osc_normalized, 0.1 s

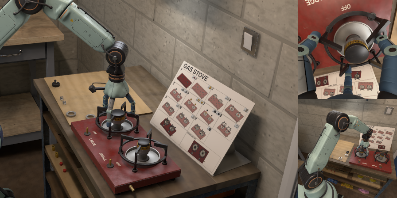R 459 -267 124, 2 0 -100, 69 72 1, 112, tips 0 -69 149, 53 32 150, -52 33 150. Base. Camera -149 -1677 988, 42 79 -46, 90 -44 7

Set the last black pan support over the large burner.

[0.000, 0.000, 0.000, 0.000, 0.000, 0.000, -0.51, 0.000, 0.020, 0.008, 0.000, 0.000, 0.000, 0.000, 0.000, 0.000, 0.000, 0.000, 0.000]
